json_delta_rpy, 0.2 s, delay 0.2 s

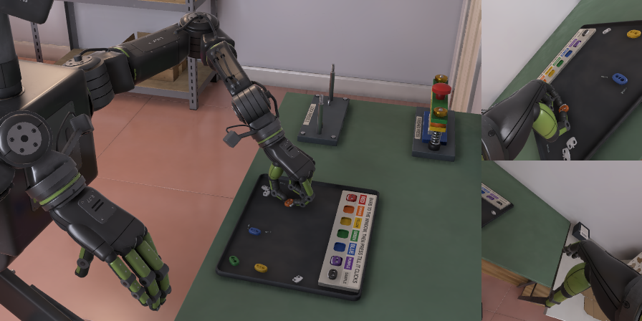R 383 -273 212, 0 0 -100, 100 0 0, 96, tips 15 -12 123, 21 106 124, 4 106 125, -13 107 122, -28 104 102. L 472 258 3, 3 -1 -100, -97 23 -3, 5, tips 18 -32 106, 18 -60 108, 6 -45 62, -10 -43 56, -22 -42 51. Base. Camera 745 -843 789, -28 81 -52, 94 33 0

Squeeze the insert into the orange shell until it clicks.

{"left": {"grip": 0.00}}
